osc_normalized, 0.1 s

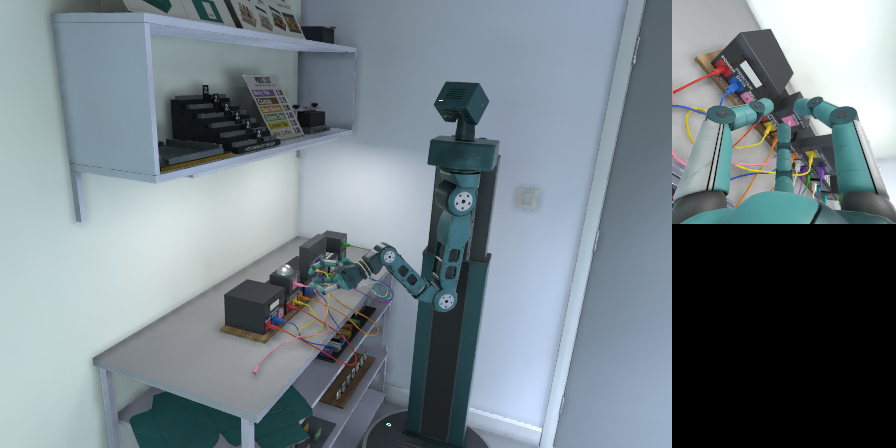R 292 -385 1028, 8 -96 -28, -86 -21 46, 30, tips 0 -24 153, 20 11 153, -20 12 153. Base. Camera 1612 230 1671, -88 -37 -30, -39 92 4

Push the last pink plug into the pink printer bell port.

[0.002, -0.001, 0.001, 0.000, 0.000, 0.000, 0.60, 0.000, 0.000, 0.000, 0.000, 0.000, 0.000, 0.000, 0.000, 0.000, 0.177, 0.000, 0.000]
